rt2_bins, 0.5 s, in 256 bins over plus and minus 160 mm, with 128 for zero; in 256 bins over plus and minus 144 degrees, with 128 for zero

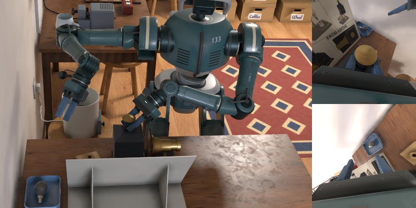R 472 -509 258, 58 -39 -71, -67 26 -69, 64. L 418 -279 190, 41 -71 -57, -87 -50 0, 36. Base. Camera 1919 -302 1314, -82 7 -56, 3 100 8

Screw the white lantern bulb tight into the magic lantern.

0 128 127 128 128 128 128 107 135 136 121 127 129 128 187 128 128 128
